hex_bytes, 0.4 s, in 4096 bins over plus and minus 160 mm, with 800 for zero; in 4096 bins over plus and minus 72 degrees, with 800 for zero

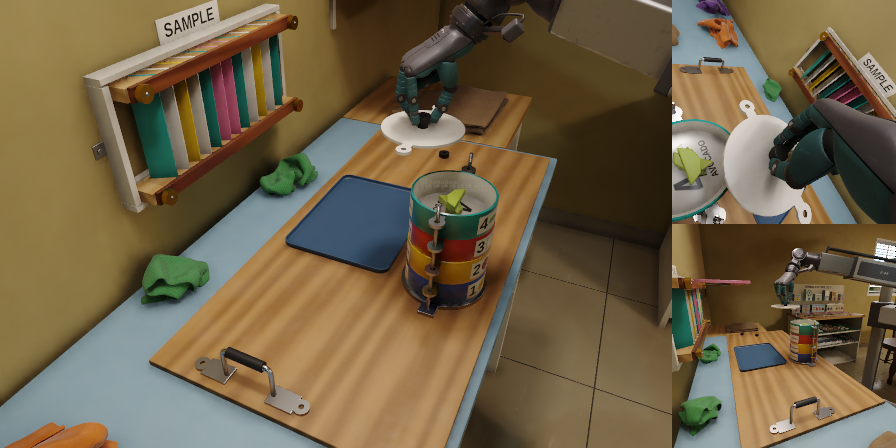R 133 346 781, 0 100 1, -100 0 -4, 16, tips 15 31 122, 24 62 123, 7 61 123, -8 29 64, -17 31 57. Base. Camera 640, -1 58 81, 100 2 0

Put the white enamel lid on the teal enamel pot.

B9E6368637F980A7F6FD4800800800800800800800800800800800800800800800800800800
